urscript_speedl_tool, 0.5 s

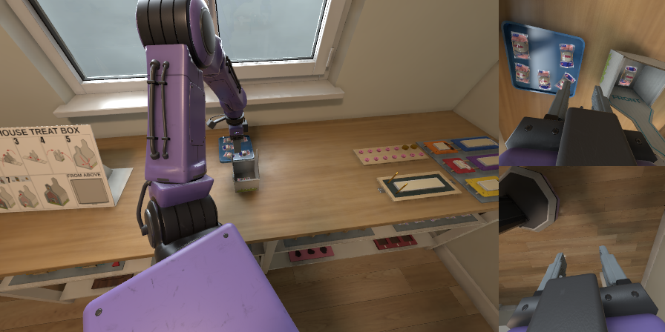R 440 405 -138, 0 100 0, 98 0 22, 60. L -52 519 563, 0 100 -1, 15 -1 -99, 40. Base. Head 58 49. Camera 622, 0 75 66, 100 0 0

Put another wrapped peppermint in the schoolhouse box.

speedl(in_tool([0.000, 0.000, 0.000, 0.00, 0.00, 0.00]), a=5) # right
rq_move(93) # right
speedl(in_tool([-0.044, -0.128, 0.061, -0.01, 0.01, -0.05]), a=5) # left
rq_move(145) # left
set_base([0.000, 0.000, 0.000])
set_head([0.00, 0.00])
